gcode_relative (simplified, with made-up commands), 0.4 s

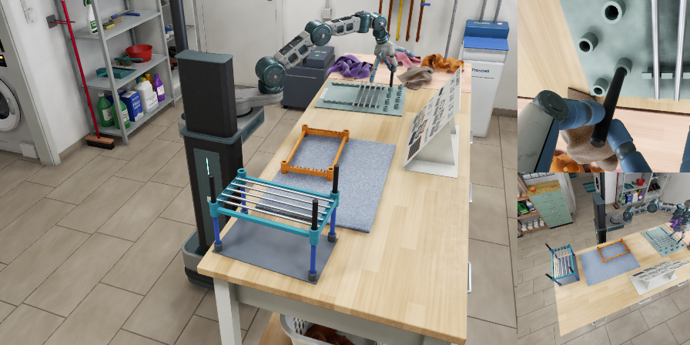R 579 -592 1004, 28 -32 -91, 76 65 0, 7, tips 0 -12 155, 114 0 146, 0 14 156, -114 0 146. Base. Camera -1601 -912 1812, 75 37 -55, 41 -91 -4

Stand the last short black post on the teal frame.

G91 G1 X-63.0 Y19.3 Z30.1 A1.3 B-1.1 C-8.6 S0.0
M100 (index) -7.8 0.0 4.9
M100 (ring) 7.8 0.0 5.0
